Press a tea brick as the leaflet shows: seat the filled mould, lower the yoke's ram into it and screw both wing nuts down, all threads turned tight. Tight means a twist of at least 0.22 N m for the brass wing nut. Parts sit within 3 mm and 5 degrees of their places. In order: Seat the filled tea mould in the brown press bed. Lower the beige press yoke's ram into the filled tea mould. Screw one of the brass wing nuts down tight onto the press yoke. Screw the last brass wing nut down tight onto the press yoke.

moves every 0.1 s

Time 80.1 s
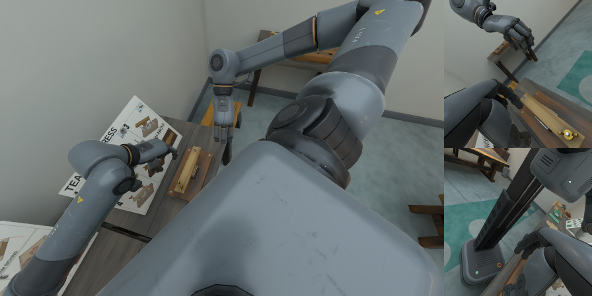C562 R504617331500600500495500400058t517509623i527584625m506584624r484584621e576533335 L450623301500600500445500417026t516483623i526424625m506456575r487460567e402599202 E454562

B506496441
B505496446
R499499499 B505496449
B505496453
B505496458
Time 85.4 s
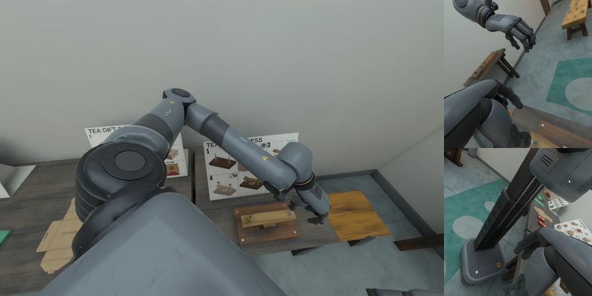C551 R597621232500600500400500500058t517509623i527584625m506584624r484584621e605537160 L565626288500600500414500551026t516483623i526424625m506456575r487460567e467568345 E541550

L502484538500496500500
L498482544500494500500e482477503
L494481547500492500500e476476502
L489482547500489500500e474480499
L486483546500487501500e473482497
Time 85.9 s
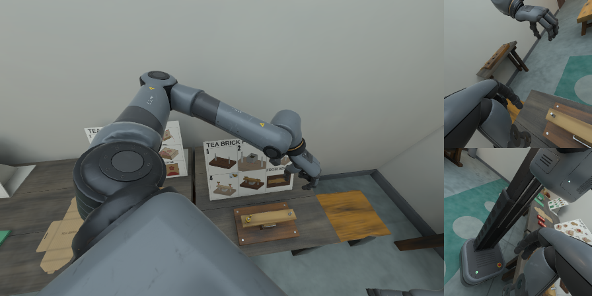C551 R597621232500600500400500500058t517509623i527584625m506584624r484584621e605537160 L563616311500600500408500539026t516483623i526424625m506456575r487460567e455556346 E541550

L482484545500485501500e471481496
L479485544501483500500
L476486543501482500500
L474487542500481500500
L471490541500479501500
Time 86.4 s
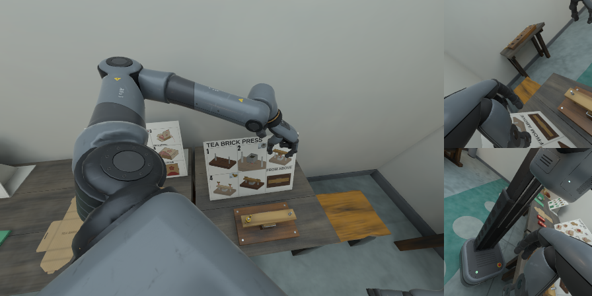C551 R597621232500600500400500500058t517509623i527584625m506584624r484584621e605537160 L552608334500600500401500511026t516483623i526424625m506456575r487460567e437546341 E541550

L469491540501478501500
L466494538500478501500
L465496536500477500500
L463499535501476500500
L462501534501477501500
